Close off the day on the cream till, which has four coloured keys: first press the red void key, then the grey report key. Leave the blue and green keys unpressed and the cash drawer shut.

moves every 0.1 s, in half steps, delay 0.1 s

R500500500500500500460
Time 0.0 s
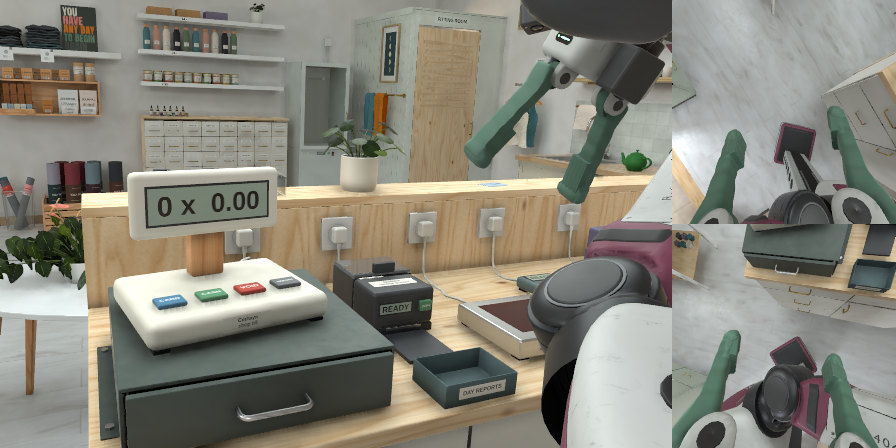C512 R540515379461590519588531536100e601502396 L468524260459590515491480598100e506503201

R489504512501500498460
R472512533504498497460
R452522556505496496500
R441528575507496495460
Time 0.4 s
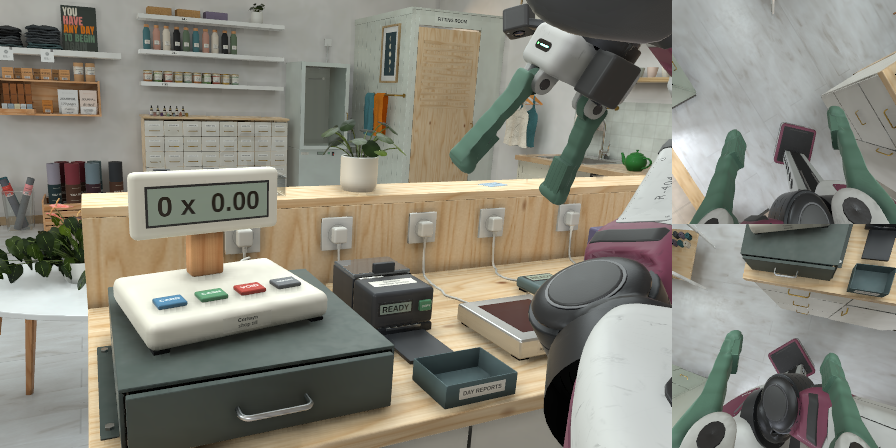C512 R535518386463591520588528538088e595502402 L468524259459590515491480598100e506503201

R434534583509494496460
R435538581511492497460
R436538579511490497460
R439538579510490498460
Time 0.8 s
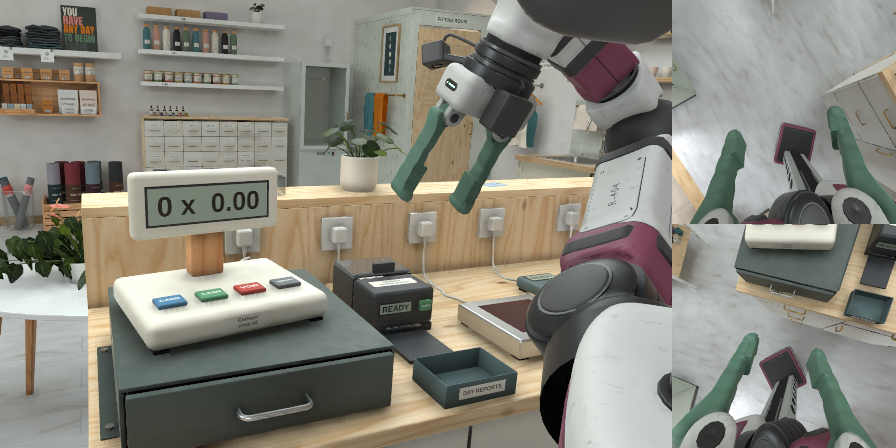C512 R520526404465591523586522545053e583508415 L468524260459590515491480598100e506503201

R439540579512492499460
R435542581512492499460e455548535
R437544582512492499465e452554536
R438544580511492501500e447560533
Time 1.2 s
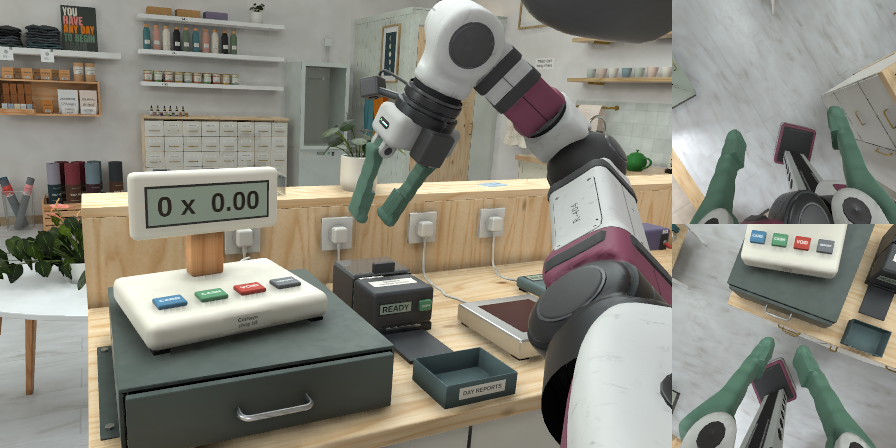C512 R508534419464590527584518552021e574517423 L468524260459590515491480598100e506503201

R439542579511494501500e447562529
R439542579509496500500e446560521
R438544580509496500500e444558516
R439544581510498498500
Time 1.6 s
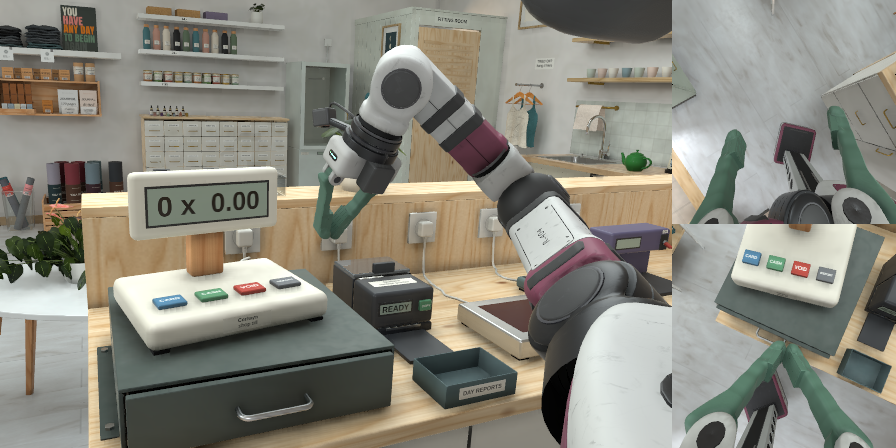C512 R493545439463588530581514557000e559534430 L468524260459590515491480598100e506503201

R440544579511498497500
R439544579511498497500
R440544577512498495500
R445540571511498492500
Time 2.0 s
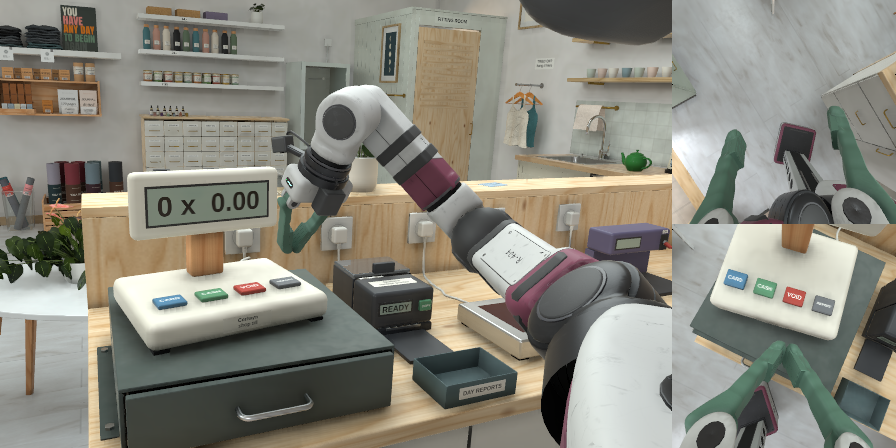C512 R480556456466587535580508559000e545544430 L468524260459590515491480598100e506503201

R453532559510498494500
R463524544510498494500
R477512526
R490502511
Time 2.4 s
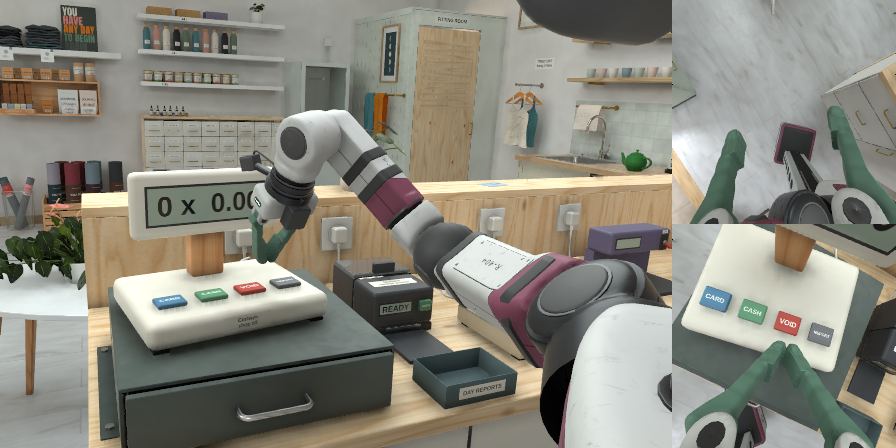C512 R472562466470587539580500560000e535547428 L467524260459590515491480598100e506503201

hold
hold
hold
hold
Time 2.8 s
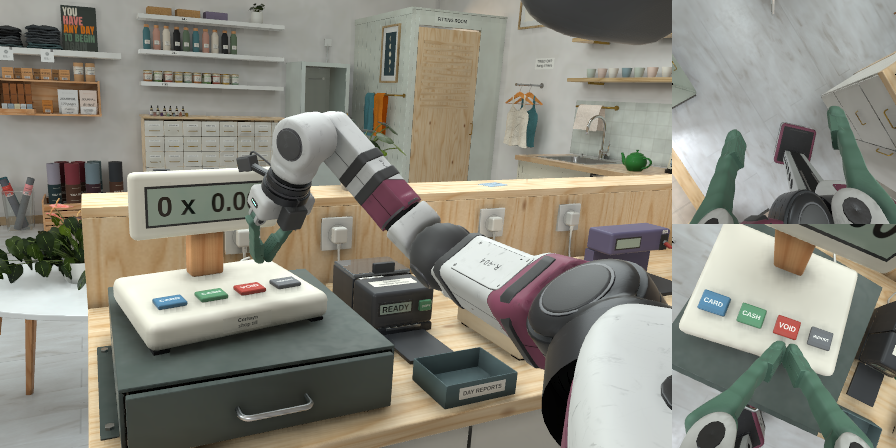C512 R472562466470587540580500560000e535548428 L468524260459590515491480598100e506503201

R483506523499500497500
R471516543497500496500
R467534546496500498500
R470550541497500496500
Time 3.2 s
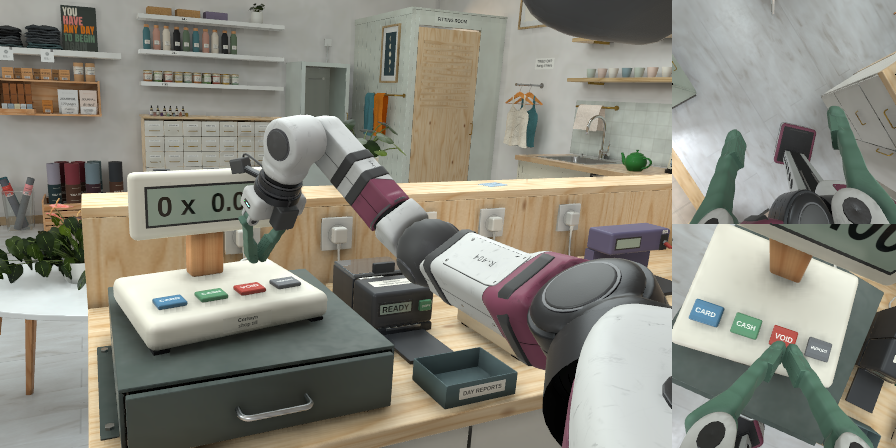C512 R468564472471588538580500560000e530546427 L468524260459590515491480598100e506503201

R482552527497500496500
R494544512
R498538504500500500500
R500532500
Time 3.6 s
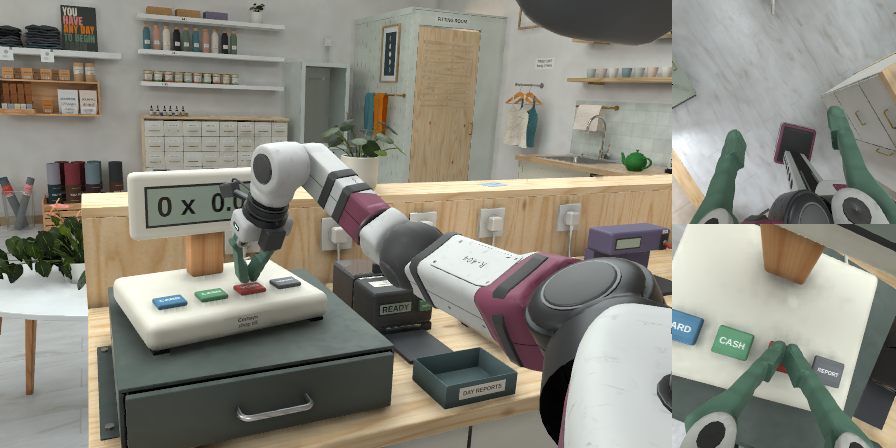C512 R464576477473589536580500560000e525548425 L468524260459590515491480598100e506503201

R500518500
hold
R500510500
hold
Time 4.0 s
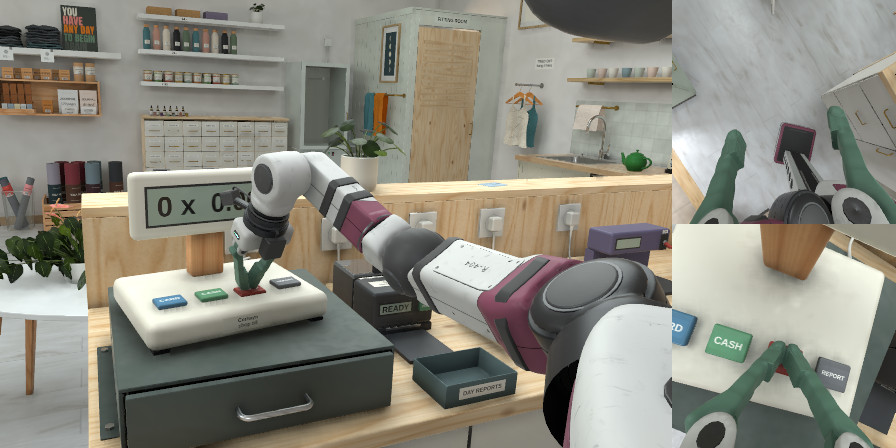C512 R464577477472589537580500560000e526549425 L468524259459590515491480598100e506503201

R500506500
R500488500
R505468503
R527462517
R551470531
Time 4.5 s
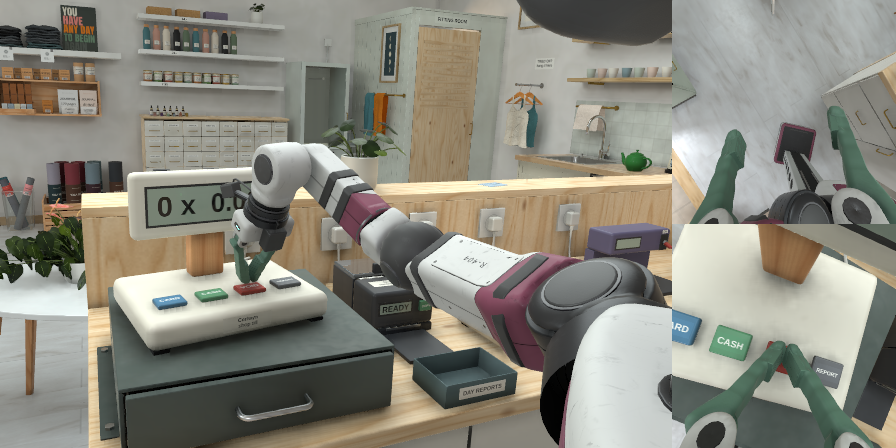C512 R466572479473589536580500560000e526545426 L467524260459590515491480598100e506503201

R563490540
R561508539
R537522524
R511528508
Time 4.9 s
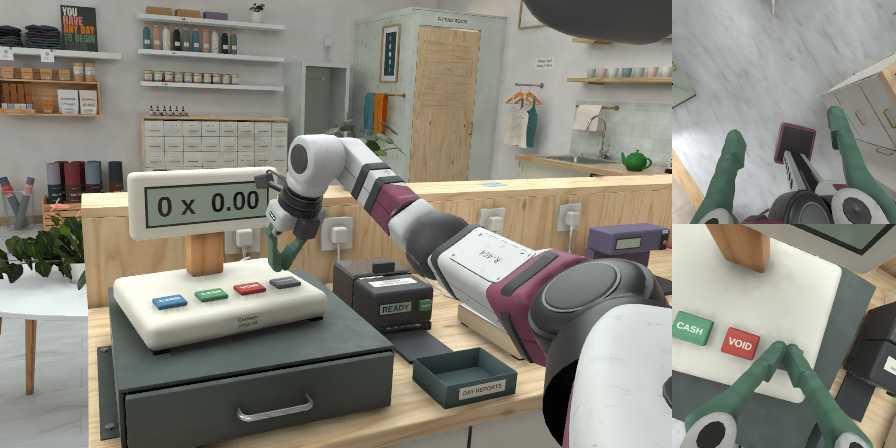C512 R478573486473589536580500560000e535545428 L468524260459590515491480598100e506503201

R498530499
R496528498
R498518499
hold
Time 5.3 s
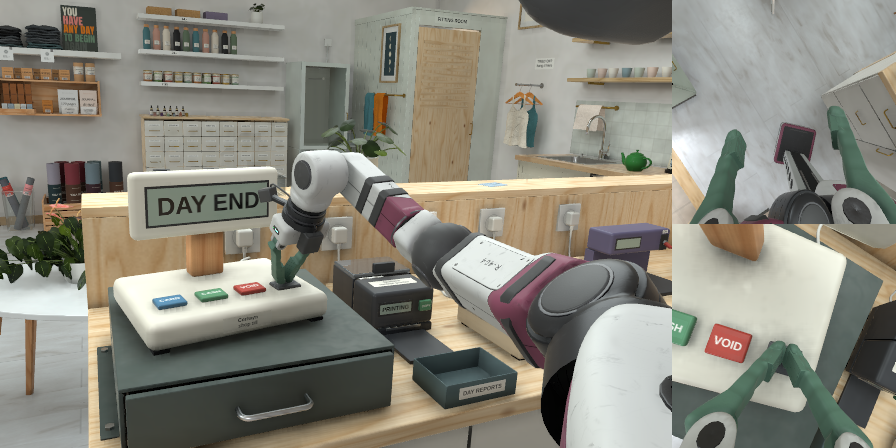C512 R478577486472589537580500560000e536548428 L468524259459590515491480598100e506503201

hold
hold
R500486500
R501460498498500499540
R505432491500500500540
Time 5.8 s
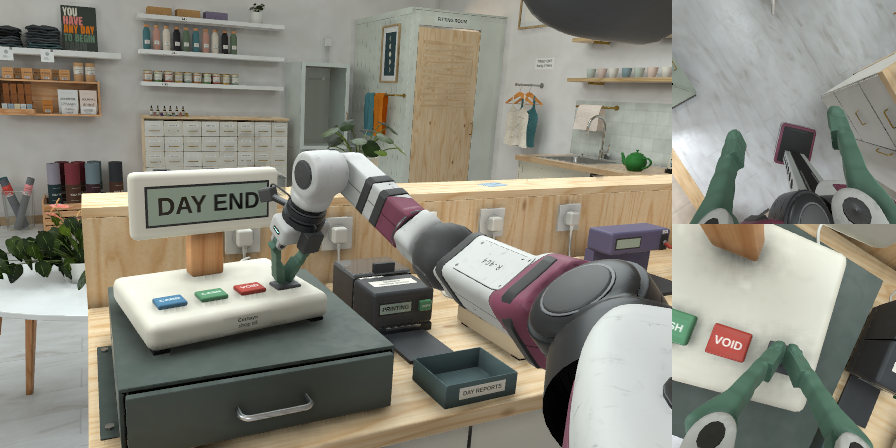C512 R478575486473589536580500560000e535545428 L468524260459590515491480598100e506503201

R516418479500500500540
R529416461500500500540
R541424447500500500540
R547440441498500499540
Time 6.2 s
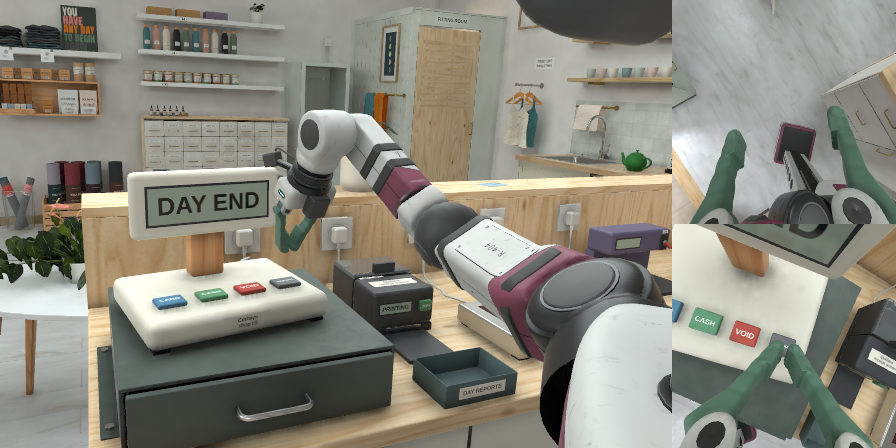C512 R481559481472589537580500560008e537540429 L467524260459590515491480598100e506503201

R546454443498500499540
R537470451498500499540
R526482464498500499540
R513492480498500499540
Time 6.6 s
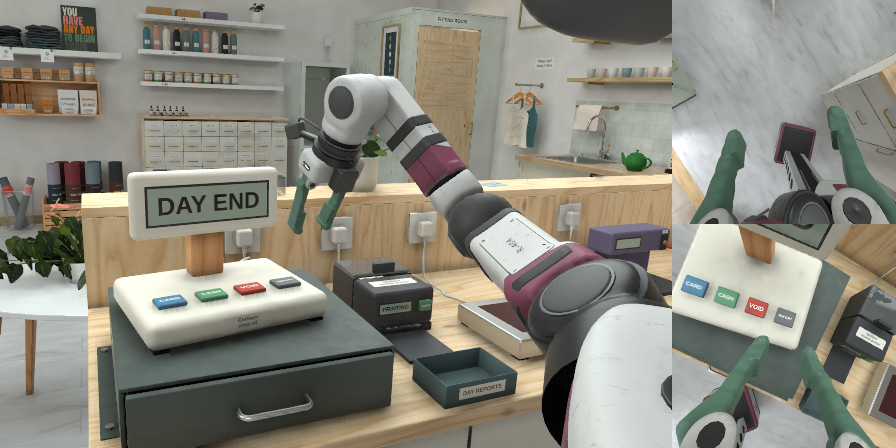C512 R491549469473589537580499560043e548537431 L468524260459590515491480598100e506503201

R504498493498500499540
R500502500498500499540
R499502502
hold
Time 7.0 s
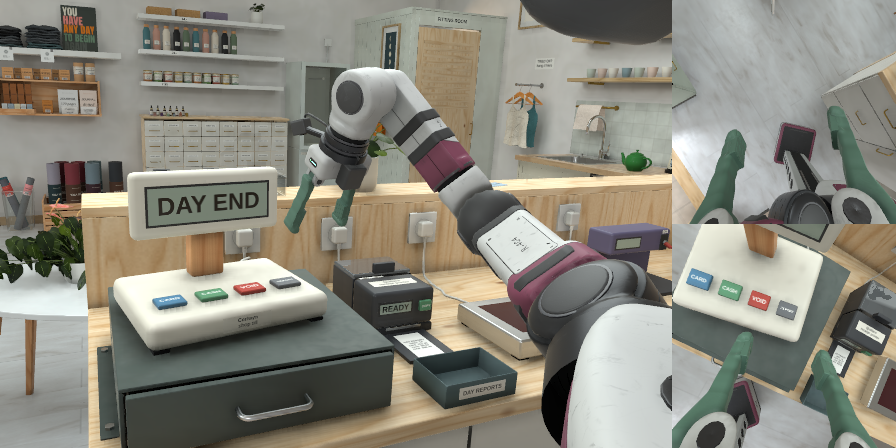C512 R492548467473589536580500560083e550537431 L468524260459590515491480598100e506503201

hold
hold
hold
hold
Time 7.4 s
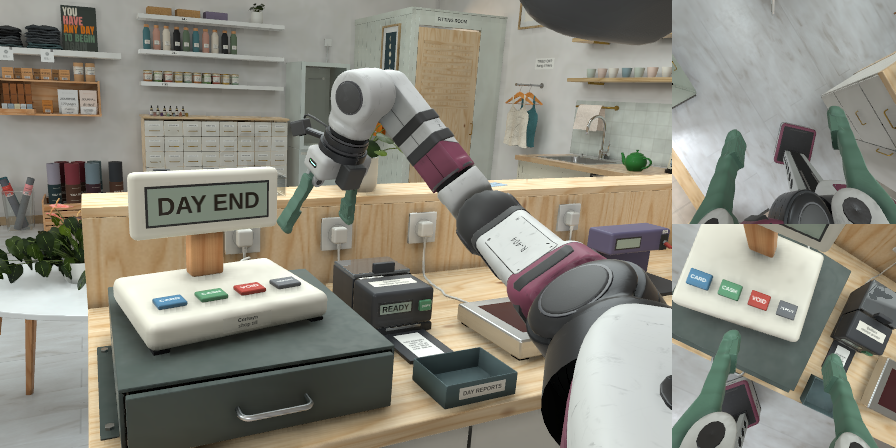C512 R492548467473589536580500560100e550537431 L468524260459590515491480598100e506503201

hold
hold
hold
hold
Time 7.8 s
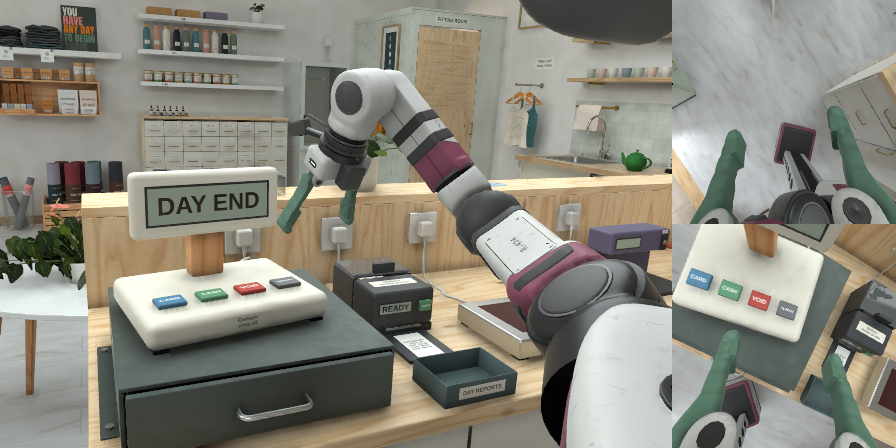C512 R492548467473589536580500560100e550537431 L468524260459590515491480598100e506503201

hold
hold
hold
hold
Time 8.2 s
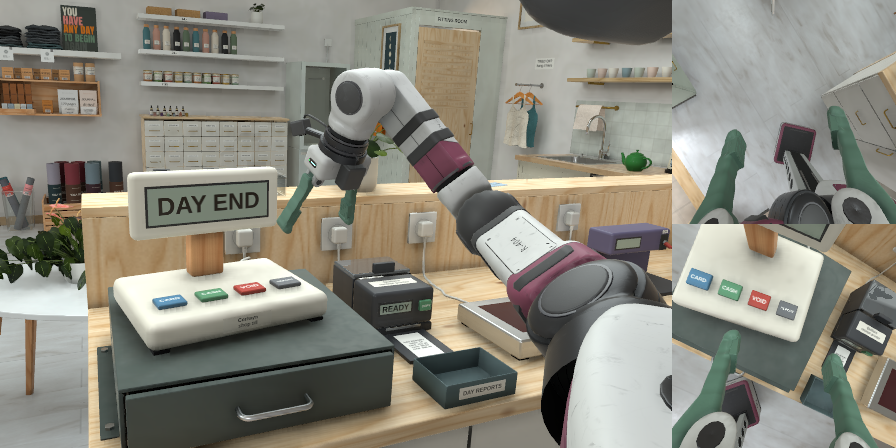C512 R492548467473589536580500560100e550537431 L468524260459590515491480598100e506503201

done
